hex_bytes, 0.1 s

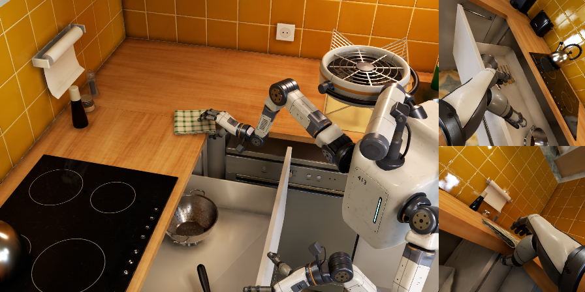R -50 1213 1633, -74 55 38, -49 -83 26, 68, tips 15 6 125, 21 90 126, 4 87 125, -12 88 122, -27 90 109. L 110 1141 873, -69 32 65, 56 -32 76, 96, tips 15 12 123, 21 -106 124, 4 -106 125, -13 -107 122, -28 -104 102. Camera 2176, 0 62 78, 100 0 0

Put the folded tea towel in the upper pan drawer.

8008008008008008006338008108008007A78008007DD8008007DE8008057D77FA800800800800800800000800800800800800800800800800800800800800800800
